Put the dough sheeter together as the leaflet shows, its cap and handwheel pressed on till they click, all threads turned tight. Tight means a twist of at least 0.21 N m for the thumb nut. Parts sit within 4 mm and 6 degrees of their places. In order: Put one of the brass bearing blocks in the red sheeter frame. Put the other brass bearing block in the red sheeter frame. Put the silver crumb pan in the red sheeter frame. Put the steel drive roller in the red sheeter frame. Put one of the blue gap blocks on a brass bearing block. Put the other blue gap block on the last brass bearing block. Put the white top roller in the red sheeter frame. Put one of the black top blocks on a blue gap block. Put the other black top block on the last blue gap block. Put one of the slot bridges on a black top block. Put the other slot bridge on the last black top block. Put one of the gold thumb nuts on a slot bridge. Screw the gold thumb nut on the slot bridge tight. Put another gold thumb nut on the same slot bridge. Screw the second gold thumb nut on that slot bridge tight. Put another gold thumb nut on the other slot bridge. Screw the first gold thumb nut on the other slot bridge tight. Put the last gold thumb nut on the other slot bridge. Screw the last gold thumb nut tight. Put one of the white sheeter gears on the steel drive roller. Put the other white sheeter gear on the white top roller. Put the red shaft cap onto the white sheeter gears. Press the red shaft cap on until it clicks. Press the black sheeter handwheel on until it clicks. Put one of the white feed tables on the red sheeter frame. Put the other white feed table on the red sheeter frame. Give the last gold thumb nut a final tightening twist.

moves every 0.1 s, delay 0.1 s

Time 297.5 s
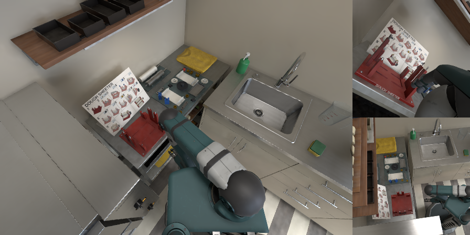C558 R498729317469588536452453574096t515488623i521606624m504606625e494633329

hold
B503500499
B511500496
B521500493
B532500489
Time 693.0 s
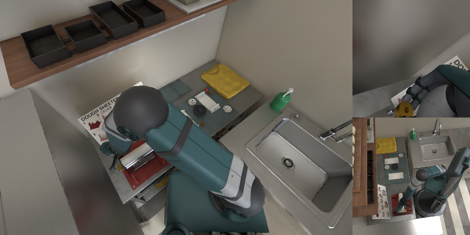C558 R419691311500600500408500539020t515528624i524563625m506561625e484559288

R500500498500500500500
hold
R500501500
R499506500
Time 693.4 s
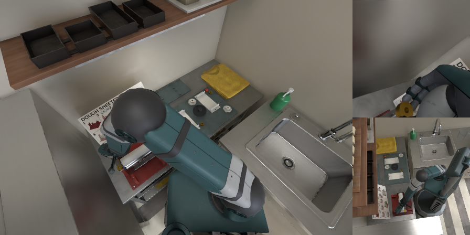C558 R419691311500600500408500539020t515528624i524563625m506561625e483560288

R499511501499501500500
R500511501
R500508500500500500500
hold
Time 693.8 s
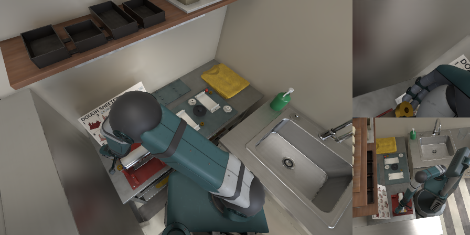C558 R419695311500600499408500540020t515528624i524563625m506561625e481562288

hold
hold
R500501500
R500502500
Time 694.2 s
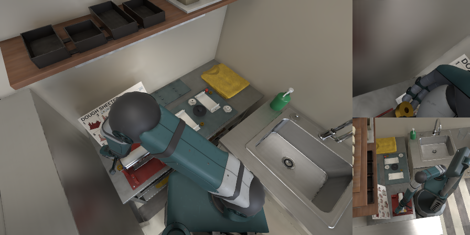C558 R418696311500600499408500540020t515528624i524563625m506561625e480563289

R500503500
R501503500t500508498i500497499m500497499
R501502500t500503500i500499500m500499500
Rt500499500i500501500m500501500
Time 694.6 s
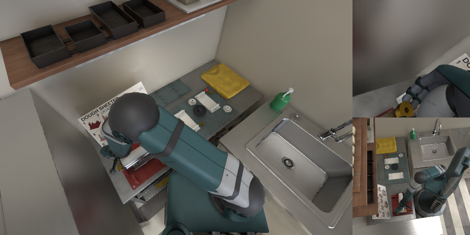C558 R418697311500600499408500540020t515528624i524564625m506562626e480564289

Rt500497500i500503500m500503500
Rt500495500i500505500m500505500
Rt500495500i500506500m500509500
Rt501498500i500503500m500506500
hold
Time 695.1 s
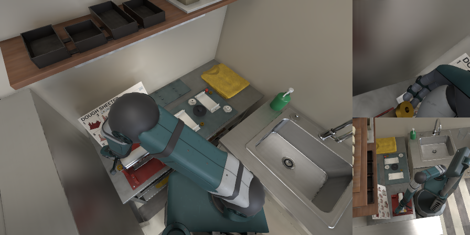C558 R419697311500600499408500540031t515523625i524569625m506568626e480564289

Rt500501500m500499500
hold
R501500499501499500500t500501500
hold
hold
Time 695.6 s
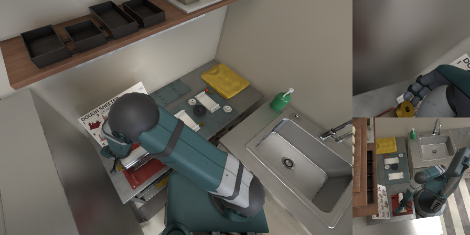C558 R419697311500600500408500539032t515523625i524570625m506570626e480564289

hold
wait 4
R504500510500502500500t500501500i500498500
R506500517500504500500
R501500515t500501500i500499500
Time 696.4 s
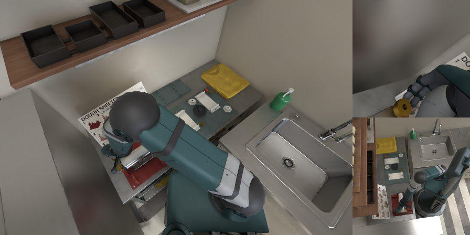C558 R420697314500600500409500541031t515524625i524569625m506570626e480564290

R493500505
R487500486500496500500
R486499469500493500500
R499499470500494500500
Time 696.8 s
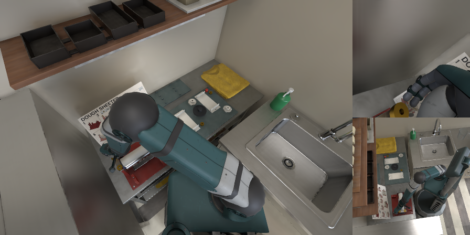C558 R416698311500600500408500539034t510521625i524569625m506570626e479565290

R513499484500498501500t505506499
R521500511500504501500t502502500
R519500532500508500500t500501500m500499499
R504501530499506499500m499493498
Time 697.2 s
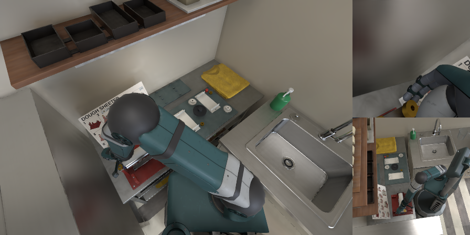C558 R421697310499600501408499539033t516525624i525572626m507574627e480563288

R488501515i498494499
R480500490500496500500m500499500
R483500470500493500500i500499500
R498499471500494501500t503501500
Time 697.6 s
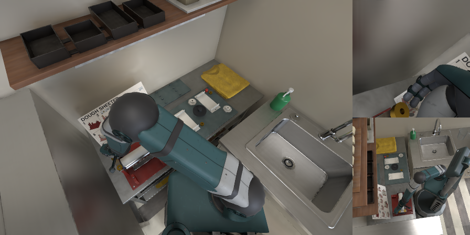C558 R417698311501600500408501539033t510521625i523569625m506568625e479565290

R513499485500498501500t505505499
R521500511500504500500t502502500
R519500532500508500500t500501500
R504501530
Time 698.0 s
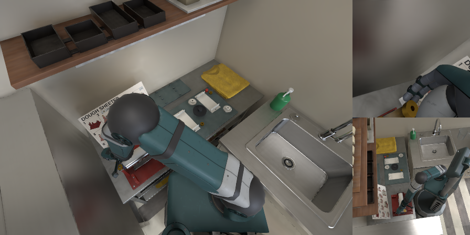C558 R421697310499600500408499539033t516525624i525571626m507574626e480563288

R488501516
R480500490500497500500
R483500470500493500500
R499499471500494500500
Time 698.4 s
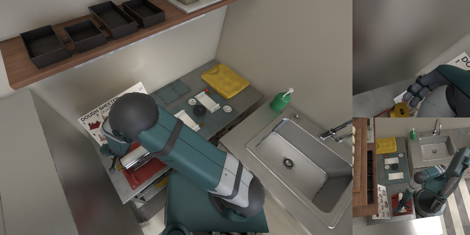C558 R416698311500600500408500539033t510521625i524569625m507569625e479565290

R514499485500498500500t505506500
R521500512500504500500t502502500
R518501532500508500500
R504501530t500499500
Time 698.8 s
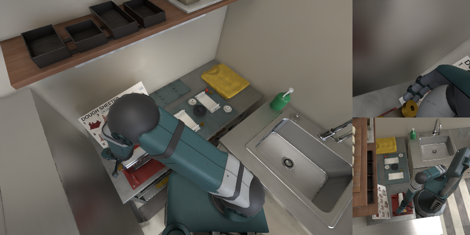C558 R421697310500600500408499539032t516525625i525572626m507574626e480563288

R488501515
R481500490500497500500
R483500471500493500500
R498499471500494500500
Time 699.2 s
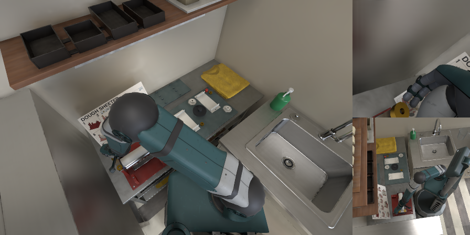C558 R417698311500600500408501539033t511521625i524569625m507569625e479565290

R514499484500498501500t504506499
R521500511500504501500t501503500
R518500532500508500500t500501500
R504501531
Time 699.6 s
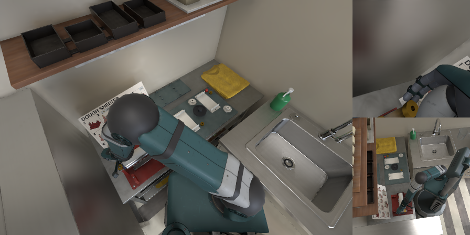C558 R421697310499600500408499539033t515525625i525571626m507574627e480563288

R488501515
R480500490500497500500
R483500471500493500500
R499499471500494500500
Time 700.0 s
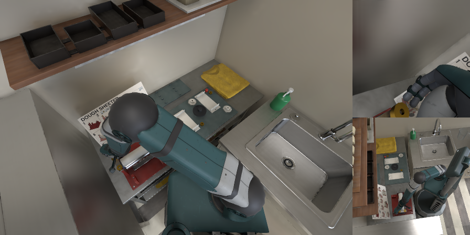C558 R416698311500600500408500539033t510520625i524569625m507569625e479565290

R514499484500498501500t505506499
R521500511500504501500
R520500532500508500500t500501500
R515501527499507499500t500499500
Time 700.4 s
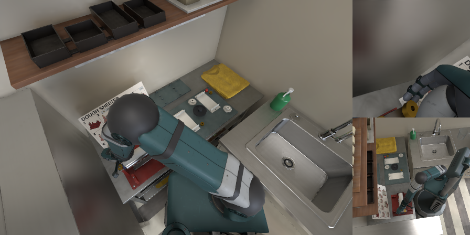C558 R421697310499600501408499539032t516526624i525571626m507574627e480564288

R509501512
R504500503i498493499
R501500500i499494499
R498500501
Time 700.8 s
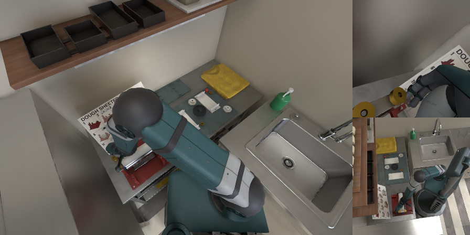C558 R424698315500600500410500543030t515525624i523570626m507569625e481563292

R490500504500499500500i500496499
R481500503500498500500
R478501486500495500500i500501500
R483501470500493500500i500502500
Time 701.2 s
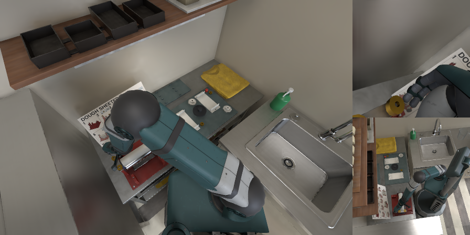C558 R418698315500600500409500541028t515525624i523566625m507569625e480565291

R498499471500494501500
R513499484500498501500t503506500
R521500511500504500500t501502500i500501500
R519500532500508500500
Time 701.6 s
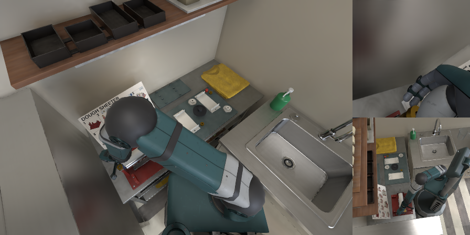C558 R419698307500600500407500536030t515525624i523568625m507572626e479564287

R504501529
R488501515i499494500
R481500490500497500500
R483500470500493500500i500499500
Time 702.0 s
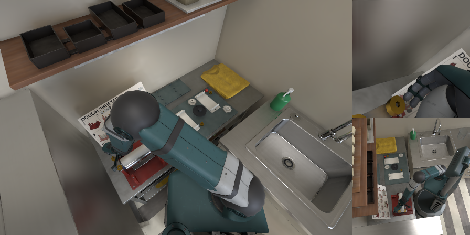C558 R418698315500600500409500541029t515525624i524569625m507569625e480565291

R498499471500494500500
R514499485t504506500
R521500511500504500500t501502500i500501500
R518500532499508500500
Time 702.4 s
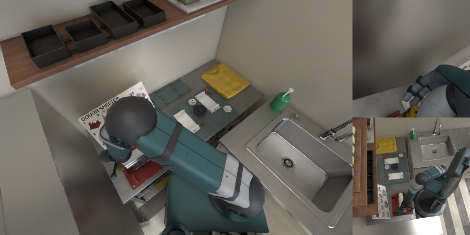C558 R419698307500600501407500536030t515525624i524568625m507572626e479564287

R504501530499506500500
R488501515i499494499
R480500490500496500500
R483500471500493500500i500499500
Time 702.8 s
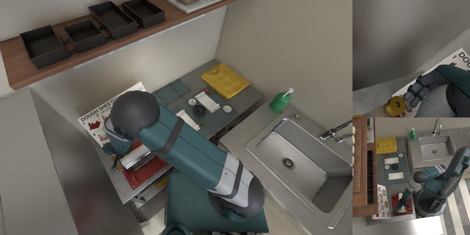C558 R418698315500600500409500542029t515525624i524569625m507569625e480565291

R499500471500494500500
R514499484500498500500t505506499
R521500511500504500500t501502500
R518500532500508501500
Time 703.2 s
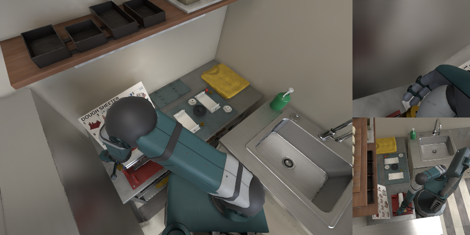C558 R419698307500600500407500536030t516525624i524568625m507572626e479564287

R504501530500506500500
R488501515
R481500491500497500500
R483500471500493500500
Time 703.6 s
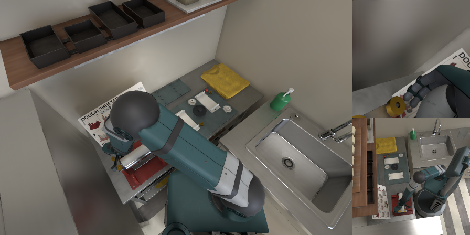C558 R418698315500600500409500542029t515525625i524569625m507569625e479565291

R499499471500494500500
R514499484t505506499
R521500511500504500500
R518501532500508500500t500501500
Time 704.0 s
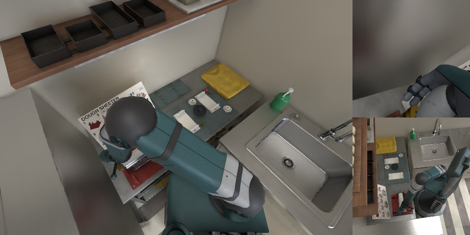C558 R419698307500600500407500536030t515525624i524569625m507572626e479564287

R504501530
R488501515
R481500490500497500500
R483500471500493500500
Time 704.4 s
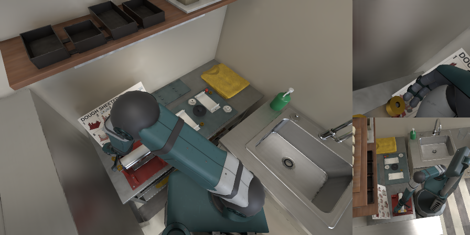C558 R418698315500600500409500541029t515525625i524569625m507569625e479565291

R499499471500494500500t503501500
R513499484500498500500t505505499
R521500511500504500500
R518500532500508500500t500501500
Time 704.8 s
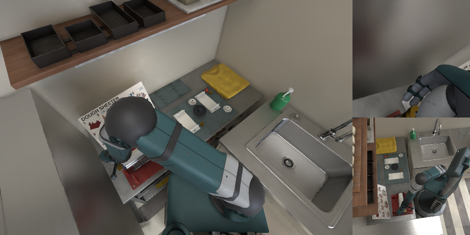C558 R419698307500600500407500536031t515525624i524569625m507572626e479564287

R504501530499506500500
R488501515
R481500491500496500500
R483500471501493500500
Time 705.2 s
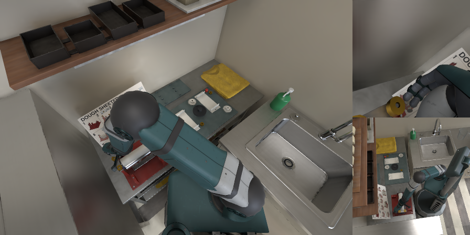C558 R418698315500600500409500542029t515525625i524569625m507569625e479566291

R499500471500494500500
R514500484500498500500t506506499
R521500511500504500500t502502500
R520500531500508500500
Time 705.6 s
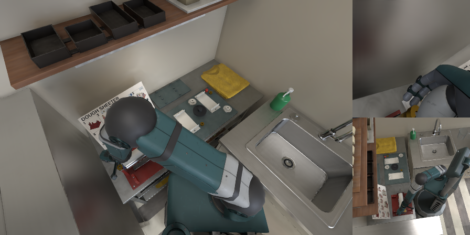C558 R420698307500600500407500536030t515525624i524569625m507572626e479565287

R515501526499507500500
R509501512
R504500504i499493499
R501500501i499494499
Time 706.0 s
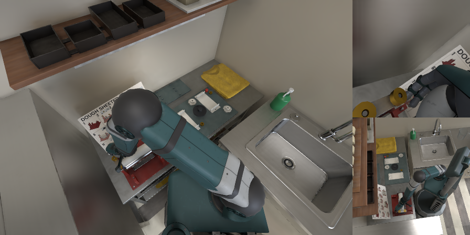C558 R424698314500600500410500543031t515525625i524572626m507569625e481564291

R498500501i499494499
R490500504500499500500i499494499
R481500503
R478500486500495500500i501500500
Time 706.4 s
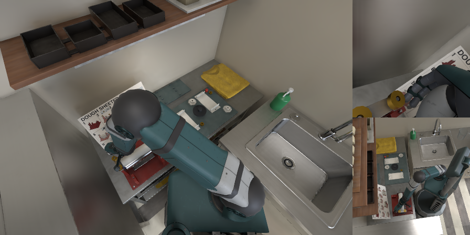C558 R420699316500600500409500543028t515525625i523566625m507569625e480565292

R483499470500492500500i501503501
R499499470
R513499482t509506499i500502500
R521500510500504500500t503503499
